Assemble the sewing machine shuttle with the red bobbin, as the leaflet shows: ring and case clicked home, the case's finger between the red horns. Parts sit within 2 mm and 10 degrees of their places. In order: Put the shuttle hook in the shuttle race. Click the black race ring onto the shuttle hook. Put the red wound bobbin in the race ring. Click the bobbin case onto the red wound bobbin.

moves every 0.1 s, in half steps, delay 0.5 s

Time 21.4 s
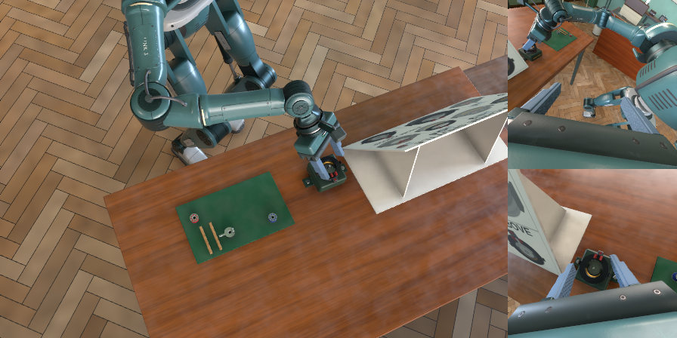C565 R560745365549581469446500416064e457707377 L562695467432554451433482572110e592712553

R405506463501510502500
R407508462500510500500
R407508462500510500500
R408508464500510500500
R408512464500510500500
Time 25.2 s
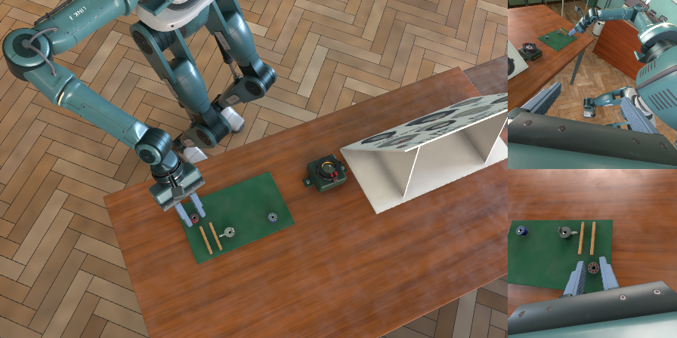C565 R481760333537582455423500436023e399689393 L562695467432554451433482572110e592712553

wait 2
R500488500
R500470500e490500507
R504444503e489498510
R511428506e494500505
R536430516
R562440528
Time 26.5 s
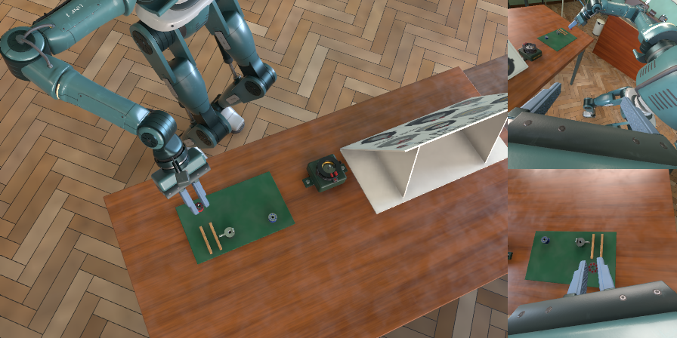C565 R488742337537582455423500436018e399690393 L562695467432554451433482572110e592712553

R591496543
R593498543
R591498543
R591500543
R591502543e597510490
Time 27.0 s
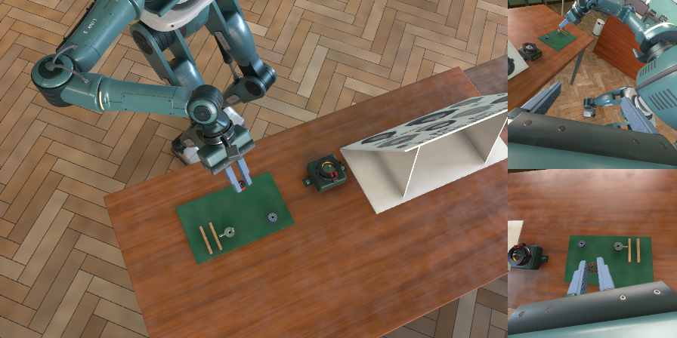C565 R513737348537582455423500437018e418698382 L562695467432555451433482572110e592712553

R591502543
R588502541
R574506536
R559508527
R537510518
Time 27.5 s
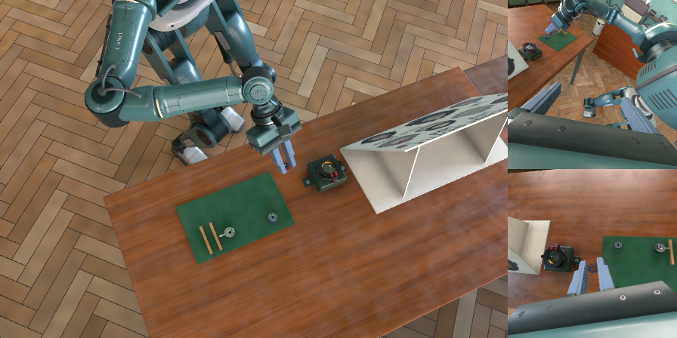C565 R538737360536582455423500437018e444704376 L562695467432555451433482572110e592712553

R520510510
R508508503
R503504501
hold
hold
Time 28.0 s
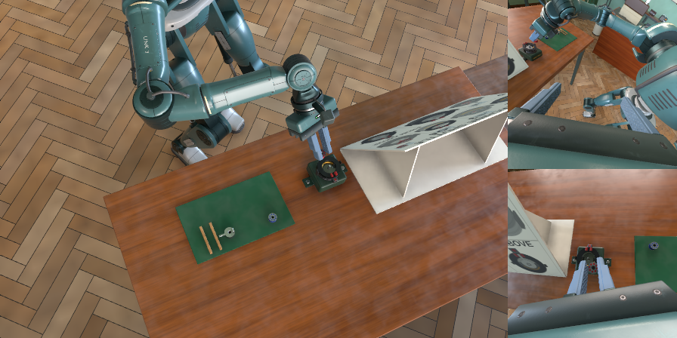C565 R556739369536582455423500437018e463706378 L562695467432555451433482572110e592712553

hold
R500500500
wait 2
R506502495
R512504488
R517510481
R518516478
R513520485
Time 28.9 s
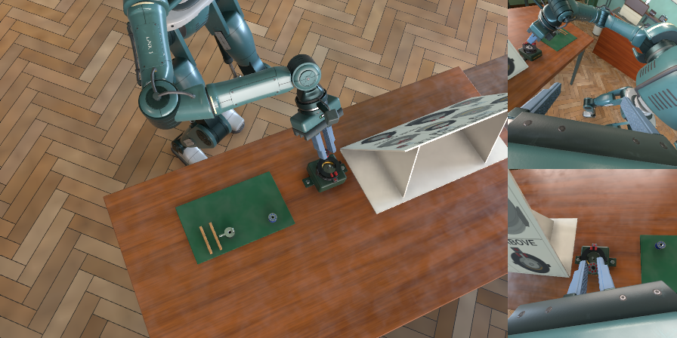C565 R557740369537582455423500437018e464707378 L562695467432554451433482572110e592712553

R506520493
R502518499
R500516500
R498516501
R498514501
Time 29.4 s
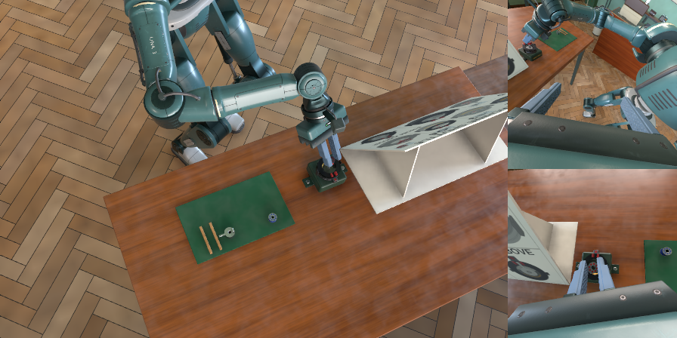C565 R561743365536582455423500437018e467708379 L562695467432554451433482572110e592712553

R500512500
R500510500
R500506500
hold
hold
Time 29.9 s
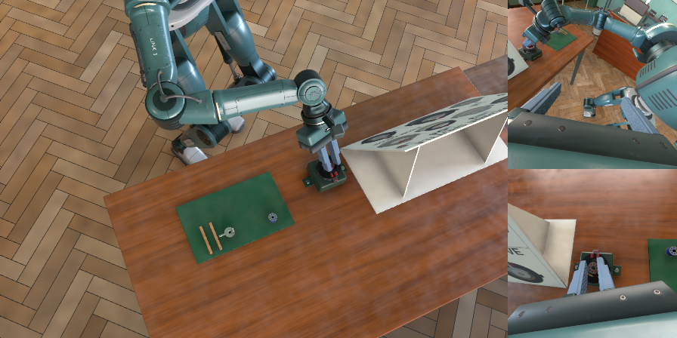C565 R561748365537582455423500437018e466710379 L562695467432554451433482572110e592712553

R499502498500500500510
R499502498500500500507
hold
hold
R501494502
R502482499
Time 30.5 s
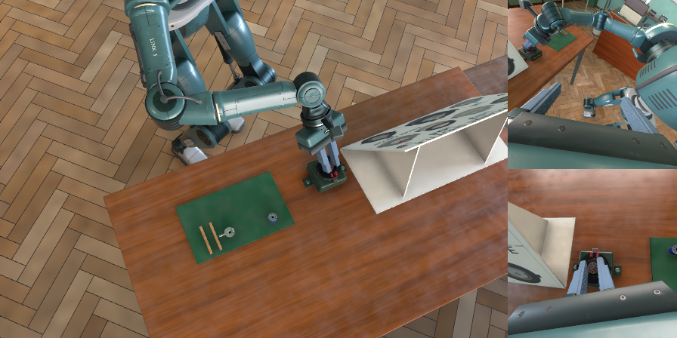C565 R561749365537581455423500437020e466710380 L562695467432554451433482572110e592712553

R491464491500502500500
R470452479
R445456464500506500537
R426474451500510500500
R413488441500512500500
R409498439500514500500
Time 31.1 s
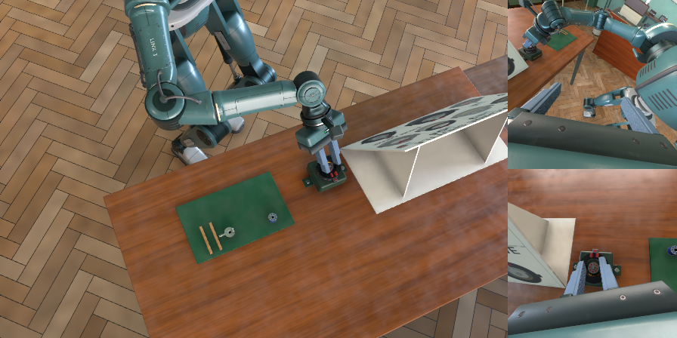C565 R561747365537582455423500437025e466709379 L562695467432554451433482572110e592712553

R408504437500514500500
R411508438500514500500e422486503
R411508438500514500500e424482507
R412512440500514500500
R412516440498516501500
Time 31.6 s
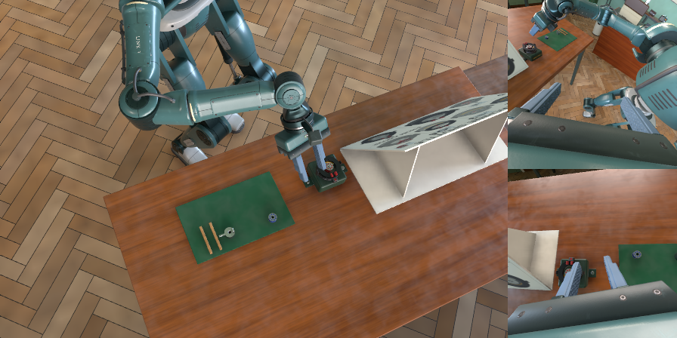C565 R543739353533581452418500443051e448705376 L562695467432554451433482572110e592712553

R415520441498516501500
R422526446500514500500
R436532457500512500500
R458532471500508500500
R481528487500504500500
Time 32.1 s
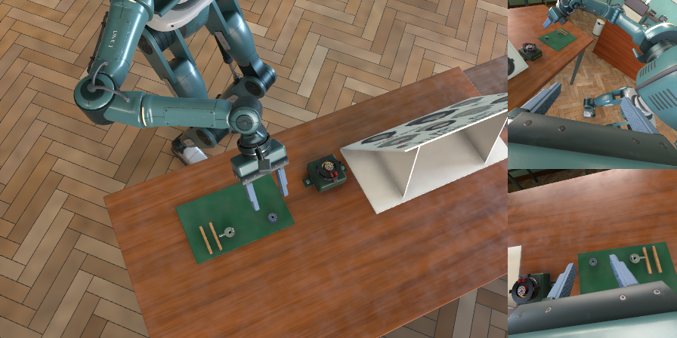C565 R518741336527581448411500455062e428702379 L562695467432554451433482572110e592712553

R494520496
hold
R500502500500502500500
hold
hold
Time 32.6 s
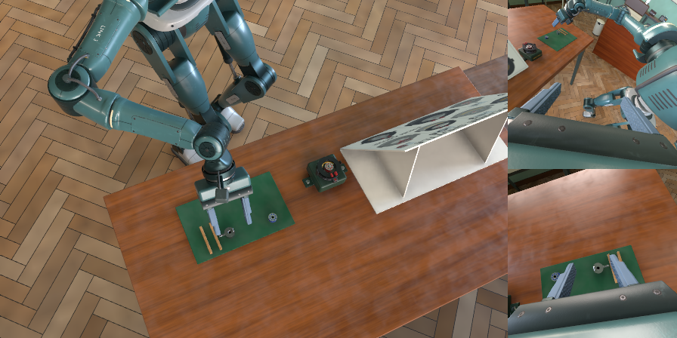C565 R501749324521581445407500464062e419701382 L562695467432554451433482572110e592712553

R500500500
hold
hold
R508506503500496500496
R514512507
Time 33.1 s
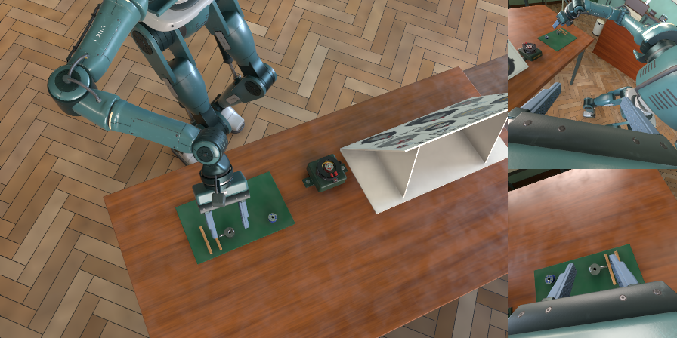C565 R501751324521581445406500465062e419701382 L562695467432554451433482572110e592712553

R511522506500496500496
R505528502
R500526500500498500496
R500516500
R500506500500500500496
R500502500
R500502500500500500496
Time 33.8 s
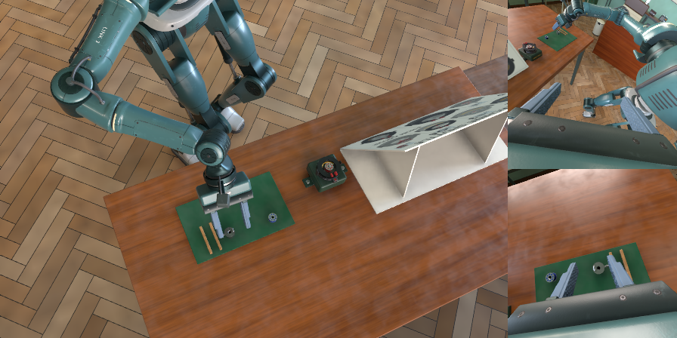C565 R503755325522581446407500463054e421702381 L562695467432554451433482572110e592712553

hold
R500500500500500500496
hold
R500500500500500500496
hold
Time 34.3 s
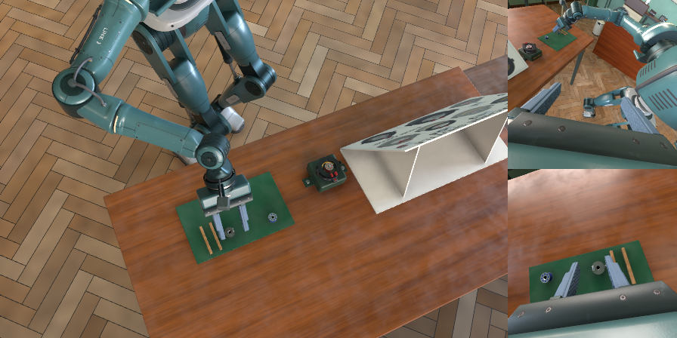C565 R503757325522581446407500462042e421703381 L562695467432554451433482572110e592712553

R500500500500500500496
R500500500500500500466
hold
hold
hold
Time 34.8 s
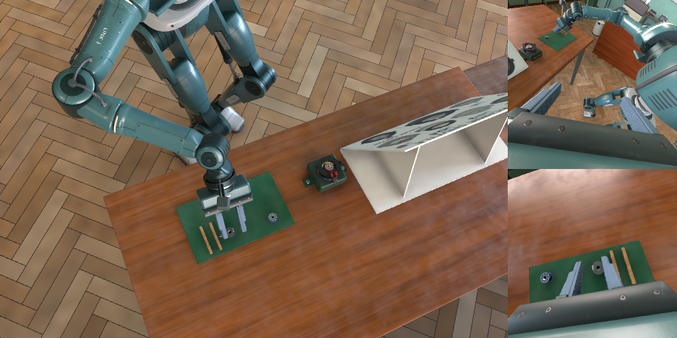C565 R503757325522581446407500462034e421703381 L562695467432554451433482572110e592712553

hold
hold
hold
hold
R500486500
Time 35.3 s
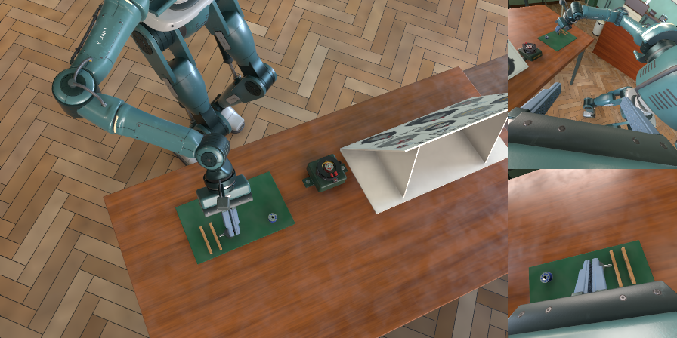C565 R503757325522581446407500462003e421703381 L562695467432554451433482572110e592712553

R500470500
R500454500500498500500
R503448501500492500500
R510448507500482500500
R518450514500472500500
R527458520500464500500
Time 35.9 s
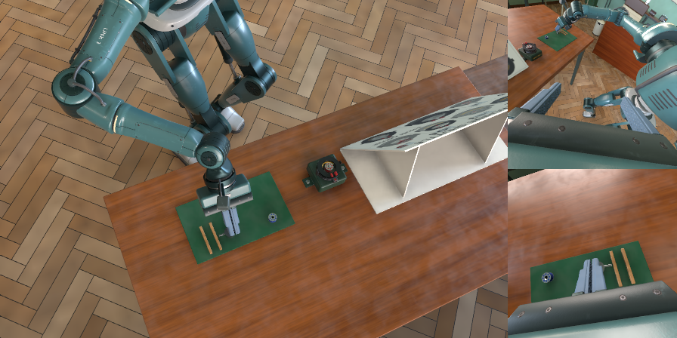C565 R503754325522581446407500462002e421702381 L562695467432554451433482572110e592712553

R534466526500462500500
R541474531500462500500
R545480534499460498500
R545486534499460498500
R545490534500462500500
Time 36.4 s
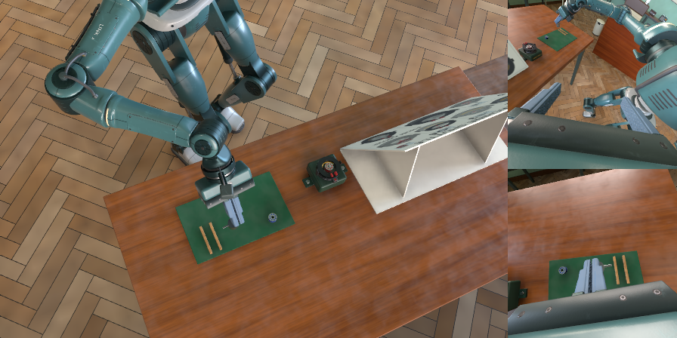C565 R507741328533581451417500445002e419699382 L562695467432554451433482572110e592712553

R546492536502462499500e523500492
R546494536502462499500e521498492
R546496536500462500500
R546496536500462500500
R546498536500462500500
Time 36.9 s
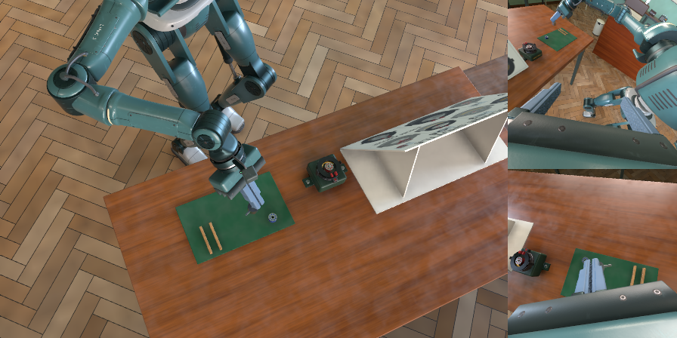C565 R519736337548581465442500418002e421700381 L562695467432554451433482572110e592712553

R544500537500462500500
R544500537500460500500
R544500537500460500500
R544500537500462500500
R544500537500462500500
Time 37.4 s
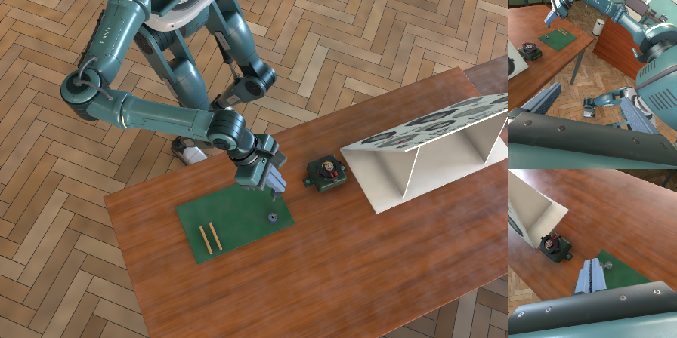C565 R531735347557581485475500403002e429701378 L562695467432554451433482572110e592712553

R543500535499462498500
R543502535499462498500
R543506535500466500500
R542508533500470500500
R532510525500482500500
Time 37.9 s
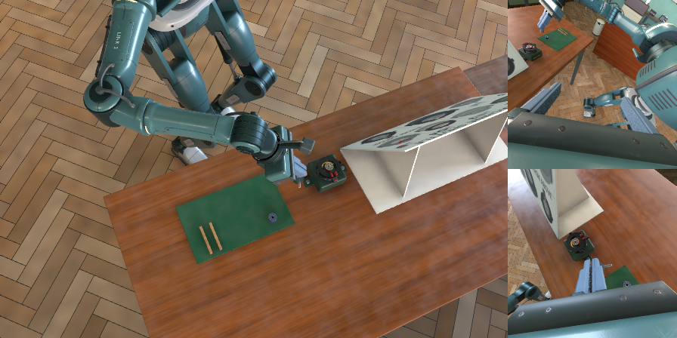C565 R543735357558581507511500401002e441703377 L562695467432555451433482572110e592712553

R518512516500492500500
hold
R501504502
R500502500
hold
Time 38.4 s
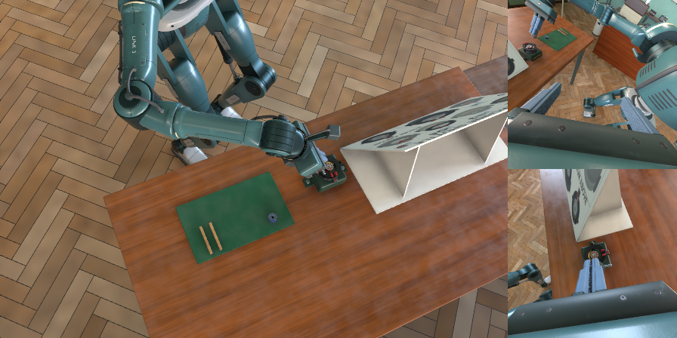C565 R554736365554581523539500408002e454705377 L562695467432554451433482572110e592712553

hold
hold
hold
R508500503500498500500
R514504507
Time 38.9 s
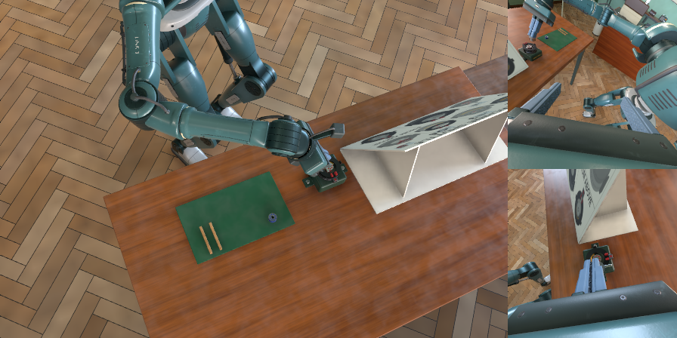C565 R555738366554581523540500408002e455706377 L562695467432554451433482572110e592712553

R525510510
R528516513
R519522509
R507524501
R502520499
R501516502
R501514502
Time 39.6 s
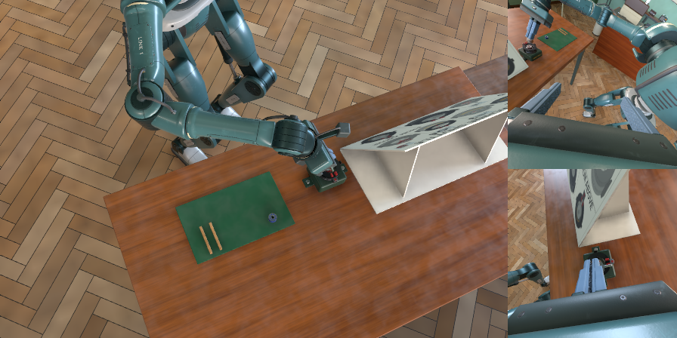C565 R560740368554581524541500409002e459707378 L562695467432554451433482572110e592712553

R500512500
R500512500
R500510500
R500506500
hold
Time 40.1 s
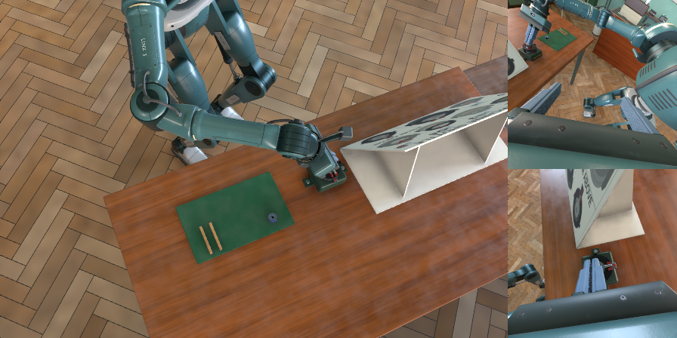C565 R561745369554581524541500409002e460709378 L562695467432554451433482572110e592712553

hold
R500510500
R500516500
R500522500
R500528500
hold
R499526498
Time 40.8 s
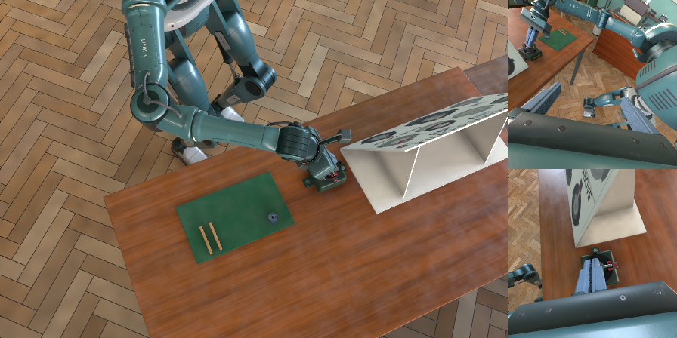C565 R561747369554581524541499409002e459710378 L562695467432554451433482572110e592712553

hold
hold
R499514498
R499504498
R499500498
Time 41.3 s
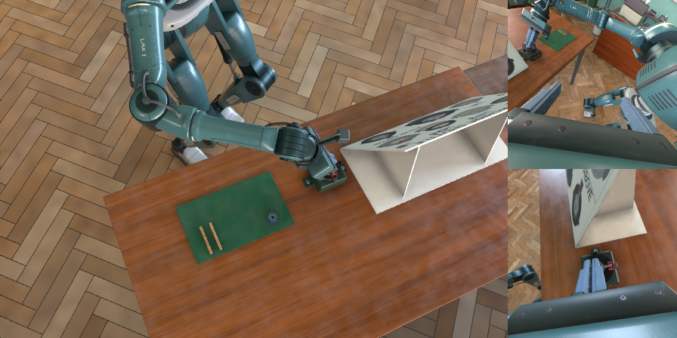C565 R561747369555580524541499409002e459710378 L562695468432554451433482572110e592712553

R500496500
R500496500
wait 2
R500496500500500500510
R500496500500500500507
hold
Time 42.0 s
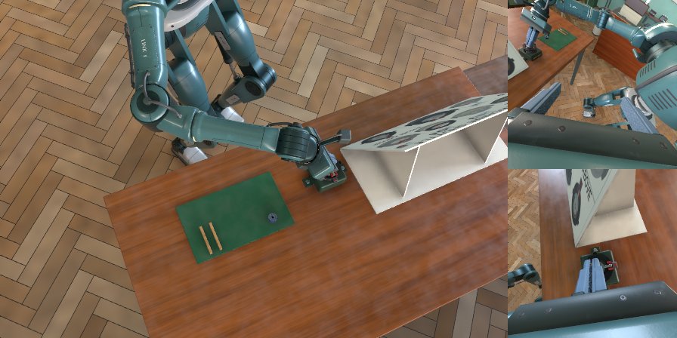C565 R561747369554581524541500409002e459710378 L562695467432554451433482572110e592712553

hold
R500496500
R500488500
R497472499500500500540
R492454497500500500540
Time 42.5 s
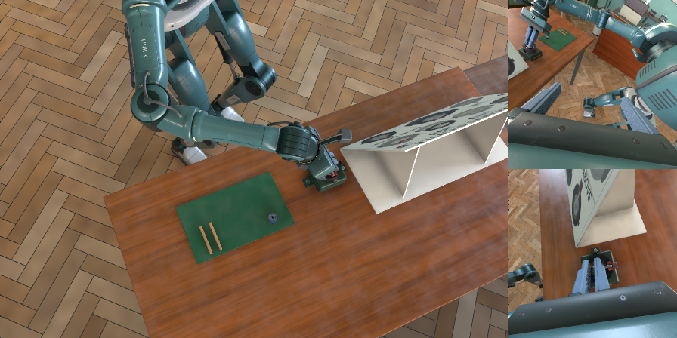C565 R561746369554581524541500409009e460710378 L562695467432554451433482572110e592712553

R483440492500500500540
R469436486500500500540
R463444482500500500540
R466454485500500500532
R473468489
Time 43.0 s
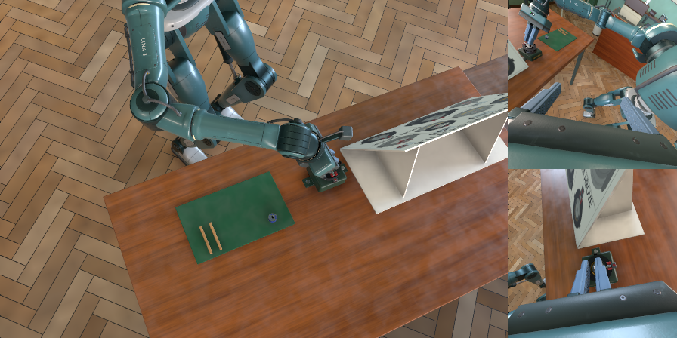C565 R560741368554581524541500409020e459707378 L562695467432554451433482572110e592712553

R482480491
R491490495
R497496499
hold
hold
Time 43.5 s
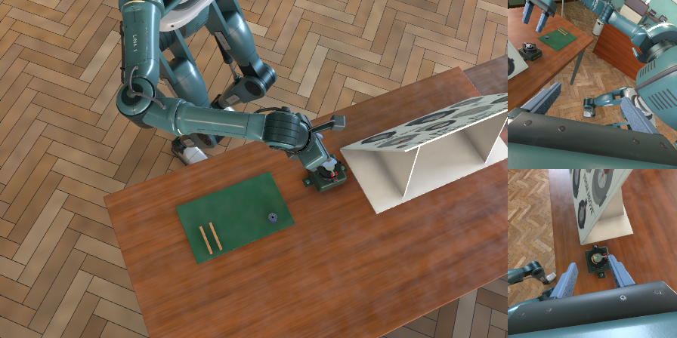C565 R552727365554581523540500409065e453702376 L562695467432554451433482572110e592712553

hold
hold
hold
hold
hold
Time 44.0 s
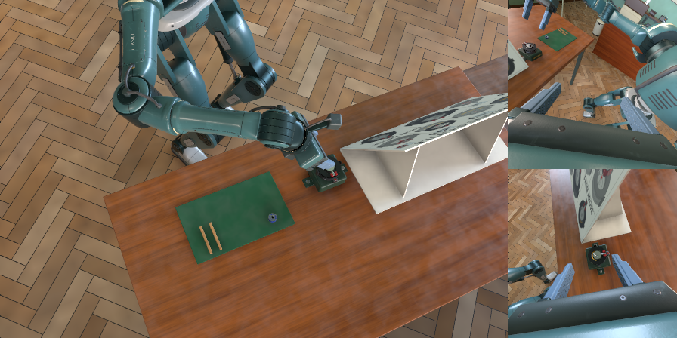C565 R551725364554581524541500409070e453702376 L562695467432554451433482572110e592712553

hold
hold
hold
hold
hold
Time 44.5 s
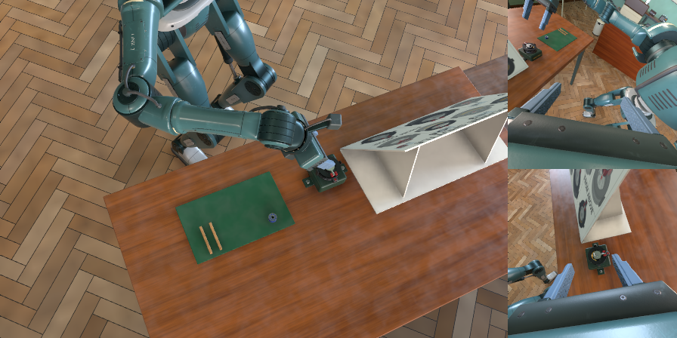C565 R551725364554581524541500409070e453702376 L562695467432554451433482572110e592712553

done
